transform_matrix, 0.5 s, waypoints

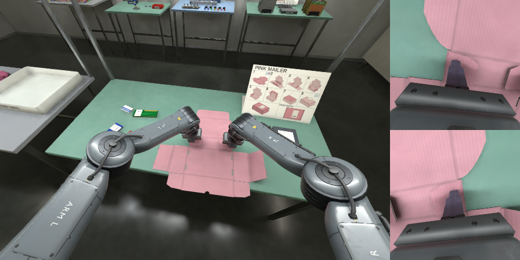R 704 -118 22, 35 1 -94, 1 -100 -1, 0. L 705 81 27, 34 -4 -94, 1 -100 4, 0. Base. Head 8 52. Camera 235 10 711, 61 8 -79, 14 -99 0
right matrix: 0.938 0.014 0.346 0.704 0.011 -1.000 0.010 -0.118 0.346 -0.006 -0.938 0.022; gripper: 0.000
left matrix: 0.940 0.010 0.341 0.705 0.024 -0.999 -0.037 0.081 0.340 0.043 -0.939 0.027; gripper: 0.000
base: 0.000 0.000 0.000
head: 0.138 0.909

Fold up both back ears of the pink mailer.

right matrix: 0.941 0.014 0.338 0.701 0.012 -1.000 0.006 -0.153 0.338 -0.001 -0.941 0.046
left matrix: 0.942 0.011 0.334 0.700 0.011 -1.000 0.002 0.115 0.334 0.001 -0.943 0.046
